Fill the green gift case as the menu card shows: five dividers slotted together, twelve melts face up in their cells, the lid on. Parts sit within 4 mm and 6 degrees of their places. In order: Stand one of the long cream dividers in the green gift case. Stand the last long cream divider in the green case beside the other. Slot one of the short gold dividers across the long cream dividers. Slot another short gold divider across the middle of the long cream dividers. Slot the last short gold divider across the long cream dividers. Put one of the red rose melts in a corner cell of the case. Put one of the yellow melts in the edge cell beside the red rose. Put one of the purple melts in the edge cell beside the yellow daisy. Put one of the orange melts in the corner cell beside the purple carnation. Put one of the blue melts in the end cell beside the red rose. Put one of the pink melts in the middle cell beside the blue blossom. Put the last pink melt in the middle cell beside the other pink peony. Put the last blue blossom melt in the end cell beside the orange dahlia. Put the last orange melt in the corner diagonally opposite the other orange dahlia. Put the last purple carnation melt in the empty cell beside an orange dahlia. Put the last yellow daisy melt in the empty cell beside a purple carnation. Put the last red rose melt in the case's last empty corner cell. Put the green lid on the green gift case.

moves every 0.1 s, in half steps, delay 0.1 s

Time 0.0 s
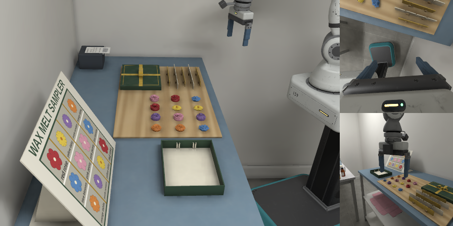C531 R577625614499600500461500592110e647513581

hold
B504500500
B514500500
B525500500
B531500499
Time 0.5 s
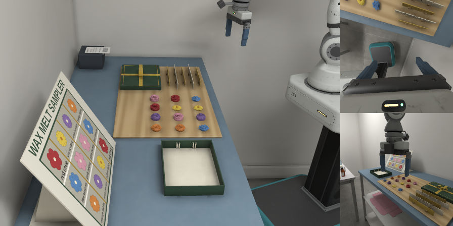C531 R573624613499600500461500592110e645513580

B531500499
B525500499
B514500499
hold
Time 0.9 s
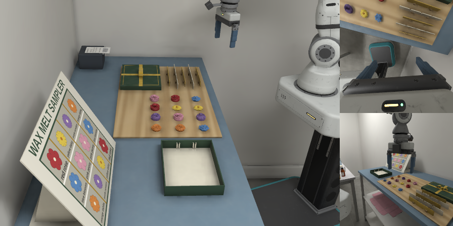C531 R562625608500600500461500592110e633513575

hold
hold
hold
hold
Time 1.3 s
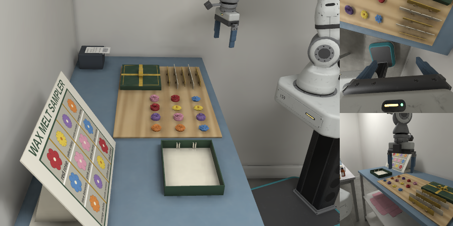C531 R561625608499600500461500592110e632513575

hold
hold
R494500500500506500460 B500500500
R489500504500514500460
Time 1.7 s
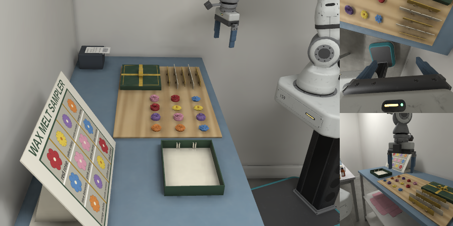C531 R562625608499600500461500592110e632513575

R482500506500524500460
R475500508500532500460
R468500510500536500460
R461502512500538500460
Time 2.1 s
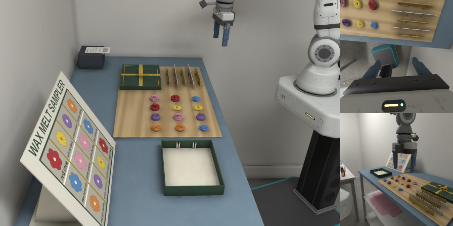C531 R557625609499600500480500598085e629514576

R456504515500538500460
R452504517500538500460
R449506517500538500460
R449508514500538500467
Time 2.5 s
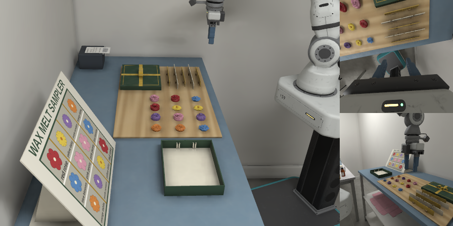C531 R547625612500600500509500600049e621517580

R449510514502538501500
R450510516502538501500
R452514517500538500500
R452516517500538500500
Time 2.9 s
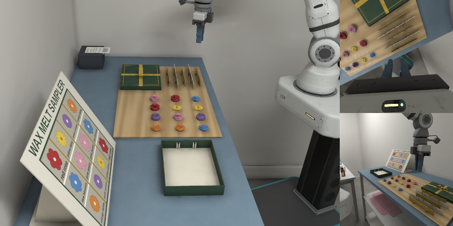C531 R536628615500600500537500593020e612521583

R453520515500538500500
R454522514500538500500
R456526512502540501500
R457528514502540501500
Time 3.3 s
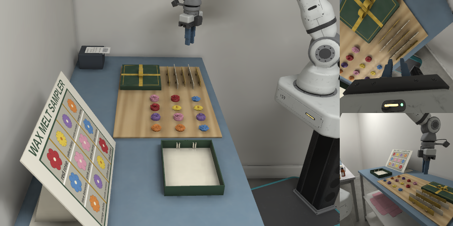C531 R526632618501600500562500578020e602526587

R461532512502538501500
R464538512500538500500
R470542511500538500500
R475546508500538500500
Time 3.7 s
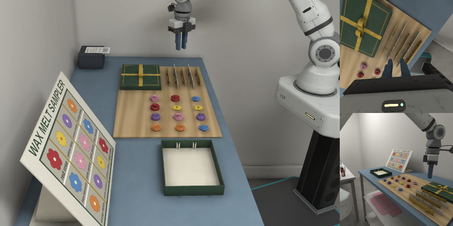C531 R518640621501600500582499557020e593533590

R479548506502538501500
R485548506502538501500
R490542502500538503500
R496536502499536502500
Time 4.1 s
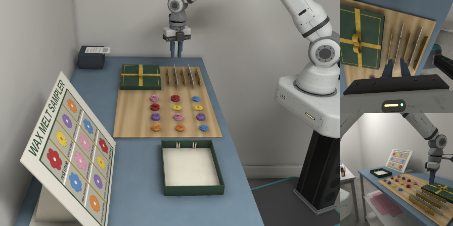C531 R514650622501600500595499531020e586539593

R499526502500530500500
R499518502500522500500
R498510499500514500500
R500506500500508500500
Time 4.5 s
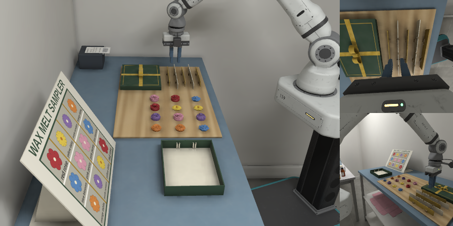C531 R513656622500600500599500511020e583542594

R500502500500504500500
hold
R501500498
hold
R500500500
hold
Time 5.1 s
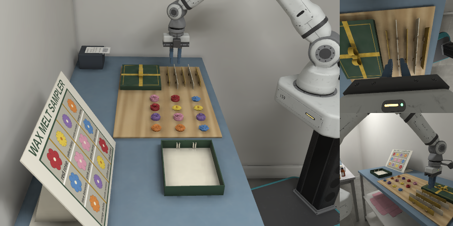C531 R513656622500600500600500508020e583542594

R500500500500502500500
hold
hold
R505510504
R508524506502502501500
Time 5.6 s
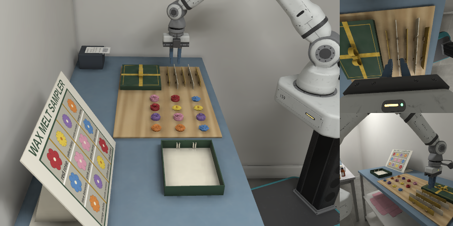C531 R513657622500600500600500507020e583542594

R510542506
R509550505500502500500
R505552504
R500548503
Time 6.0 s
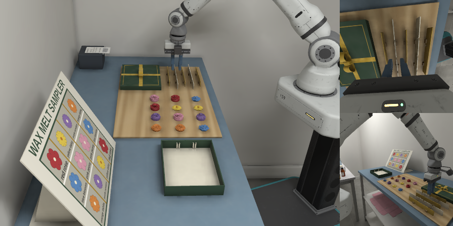C531 R515666623500600500600500506020e581545596

R500536500
R500524500
R500514500
R500510500
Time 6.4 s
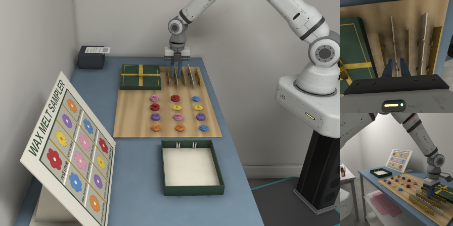C531 R515673624500600500600500506020e578550597

hold
R500502500
R500500500500500500480
hold
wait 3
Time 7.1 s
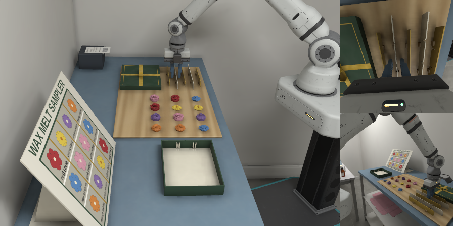C531 R515674624500600500600500506020e577550598

hold
hold
hold
hold
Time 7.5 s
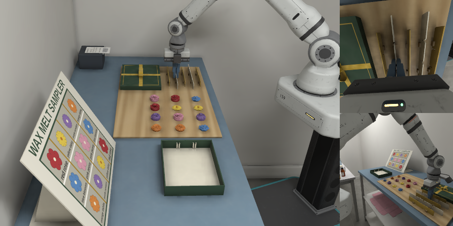C531 R515674624500600500600500506002e577550598

hold
R500490500
R500478500
R503462500
R501450496
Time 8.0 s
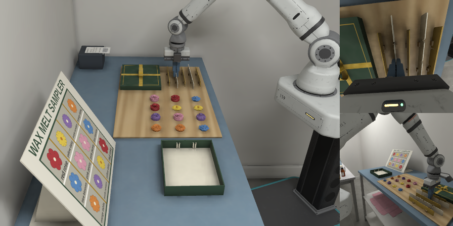C531 R515672624500600500600500506001e578549597

R501442477
R502444452
R502458423
R500474403500500500500
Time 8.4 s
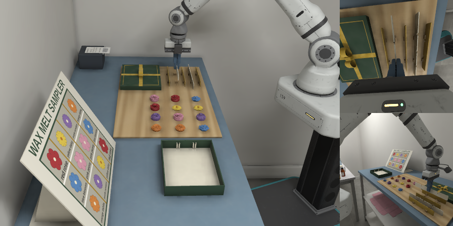C531 R515660618500600500600500506001e583542593

R500488395
R502496392
R502498392
R501500393
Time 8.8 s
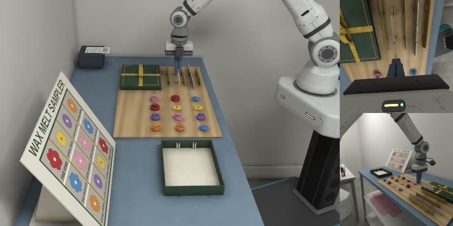C531 R516657596500600500600500506001e585537581

R501500393
R501500393
R502500392
R502500392
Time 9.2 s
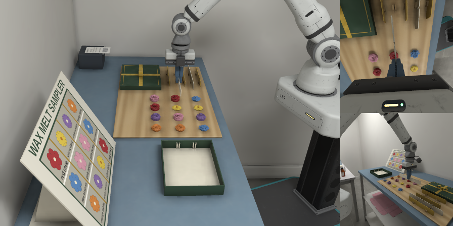C531 R516657573500600500600500506001e585535570

R499498392
R499498392
R501500393
R502500392
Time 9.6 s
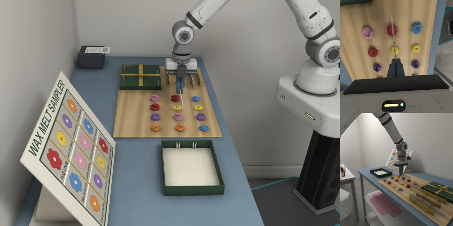C531 R517657549500600500600500506001e586535558

R502500392
R501500393
R501500393
R501498393
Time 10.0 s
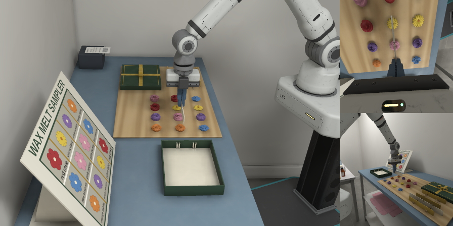C531 R517657526500600500600500506001e585538547

R499498392499500502500
R499500392
R502500392
R502500392
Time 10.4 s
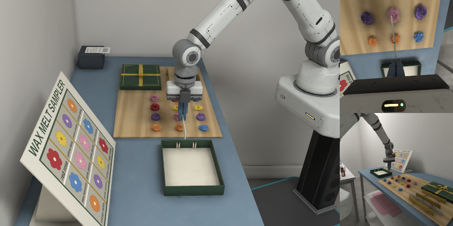C531 R518657503500600500600500506001e585542535

R501500393500498500500
R500502395
R499504408
R501506425
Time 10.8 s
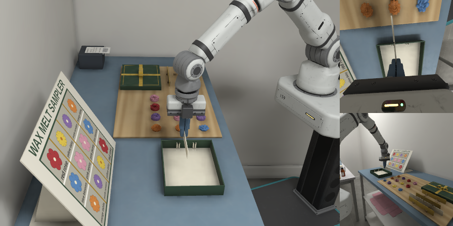C531 R519657479500600501600500507001e585549523

R500508448
R501508464
R500506482
R501504490
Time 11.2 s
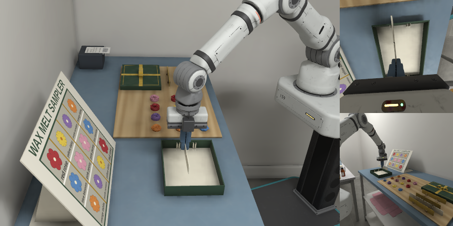C531 R519659467500600500600500507001e584555516

R500504494
hold
hold
R502500501
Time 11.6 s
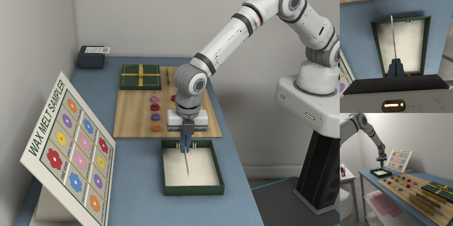C531 R519660465500600500600500507001e584556515

hold
R500500500
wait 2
R496510499
R492520501
R492528501500502500500
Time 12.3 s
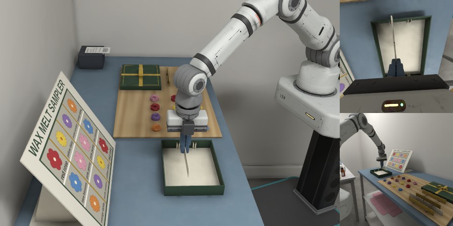C531 R518661465500600500600500507001e583557515

R494530500
R498530499
R498526499
R500522500
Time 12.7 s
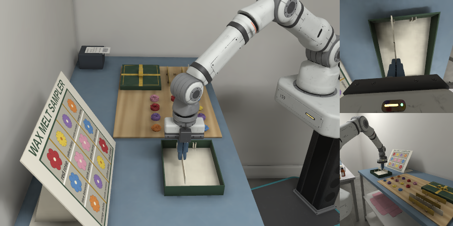C531 R517667465500600500600500506001e581561514

R502520501
R502518501
R500516500
R500512500
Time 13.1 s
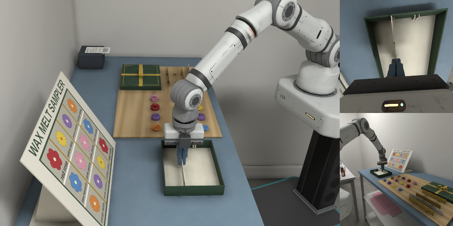C531 R517672465500600500600500506001e580563513

R500510500
R500508500
R500506500
R500504500
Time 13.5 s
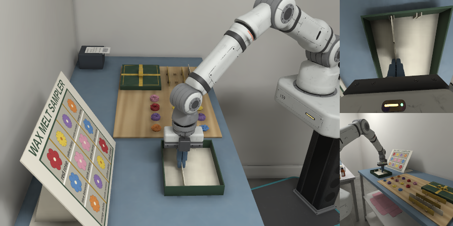C531 R517674465500600500600500506001e579565513

hold
hold
R500500500
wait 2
R500500500500500500519
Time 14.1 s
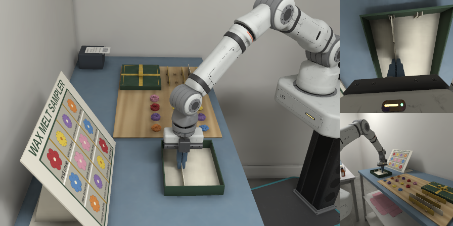C531 R517675465500600500600500506001e579565513

hold
hold
hold
hold
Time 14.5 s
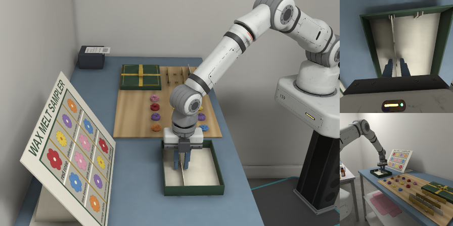C531 R517675465500600500600500506020e579565513

hold
R502494501
R502484501
R500468500
R500454500
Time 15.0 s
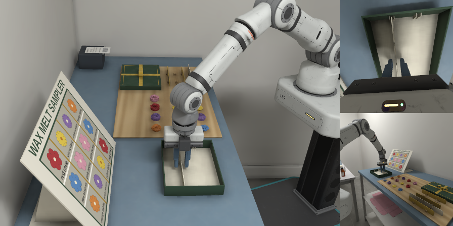C531 R517673465500600500600500506020e580564513

R502446513
R505444538
R507450566
R510466590
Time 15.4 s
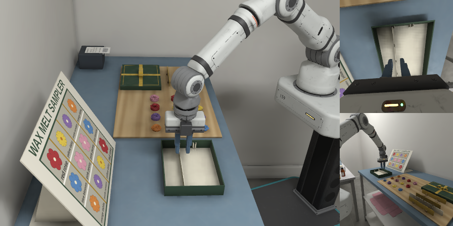C531 R517661470500600500600500506020e582557517

R513482603
R513492608
R512498610
R512500610
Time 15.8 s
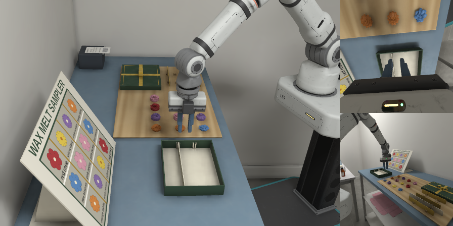C531 R520658493500600500600500506020e585545529

R513500608
R513500608
R512498607
R511498608
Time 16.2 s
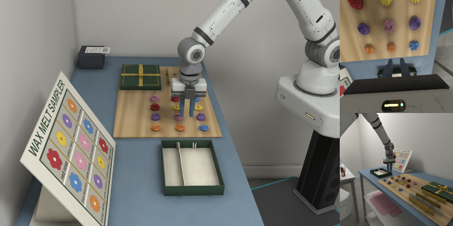C531 R522658516500600500600500506020e587538541

R513500608500498500500
R513500608
R512500607
R512500607
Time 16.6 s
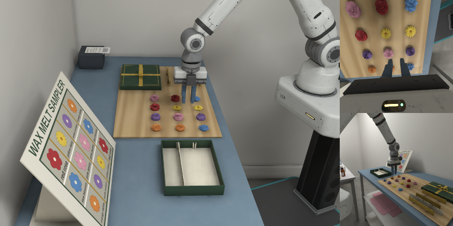C531 R524658540499600499600501507020e589533552

R513500608
R512498607
R512500607501500498500
R511500608
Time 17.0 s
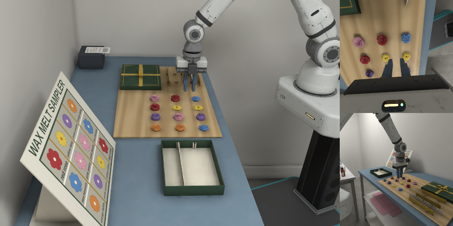C531 R526658563499600499600501507020e591531564

R512500610
R513500608
R512500607
R512500607
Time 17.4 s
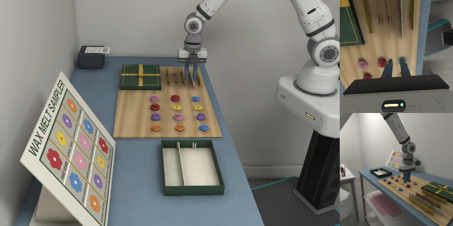C531 R529658587500600499600500507020e591531575

R512500607
R512500607
R510500600
R510500584
